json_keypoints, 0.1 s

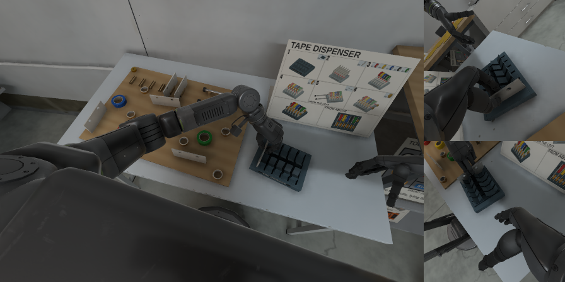R 333 -358 139, -71 27 -65, 68 53 -51, 96, tips 15 -12 123, 21 106 124, 4 106 125, -13 107 122, -28 104 102. L 407 -66 64, -2 -8 -100, 18 98 -8, 5, tips 15 -36 124, 24 -56 126, 7 -56 126, -10 -43 56, -22 -42 51. Base. Head 19 61. Camera 58 18 673, 45 16 -88, 32 -95 -1
{"right": {"points": [417.5, -390.3, 217.9, 293.6, -388.9, 168.9, 371.9, -327.1, 109.7], "thumb": [15.0, -12.1, 123.0], "index": [21.1, 105.7, 124.2], "middle": [4.0, 106.4, 125.3], "ring": [-12.5, 106.8, 121.6], "little": [-28.1, 104.4, 102.2]}, "left": {"points": [409.3, -56.8, 183.1, 409.6, -54.2, 62.5, 405.2, -78.5, 64.5], "thumb": [15.0, -36.2, 124.4], "index": [23.8, -56.1, 125.8], "middle": [6.5, -55.8, 125.7], "ring": [-10.1, -42.6, 56.0], "little": [-22.1, -41.6, 50.8]}, "base": [0.0, 0.0, 0.000], "head": [0.326, 1.062]}

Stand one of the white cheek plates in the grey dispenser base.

{"right": {"points": [417.5, -390.4, 217.9, 293.6, -389.1, 168.8, 372.1, -327.3, 109.6], "thumb": [14.9, -12.0, 123.1], "index": [21.1, 105.6, 124.3], "middle": [3.9, 106.3, 125.3], "ring": [-12.6, 106.7, 121.6], "little": [-28.2, 104.3, 102.2]}, "left": {"points": [408.9, -57.1, 190.6, 410.5, -47.1, 69.4, 403.5, -86.1, 72.6], "thumb": [15.0, -28.6, 124.4], "index": [23.8, -64.6, 125.8], "middle": [6.5, -64.8, 125.6], "ring": [-10.1, -42.1, 59.5], "little": [-22.1, -40.6, 53.8]}, "base": [0.1, 0.1, 0.000]}
